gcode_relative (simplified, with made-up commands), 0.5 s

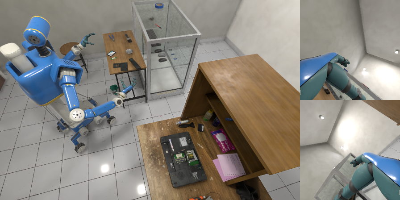R 419 -481 174, 66 73 17, 72 -68 12, 96, tips 15 -12 123, 21 106 124, 4 106 125. L 535 136 266, 60 -79 16, -68 -60 -43, 96, tips 15 12 123, 21 -106 124, 4 -106 125. Base. Camera -151 -1218 1109, 45 38 -80, 65 -76 1

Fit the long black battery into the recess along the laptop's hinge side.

T1 G91 G1 X0.7 Y1.4 Z0.4
T2 G91 G1 X0.5 Y1.4 Z-0.5
M100 (base) 1.4 1.3 0.0
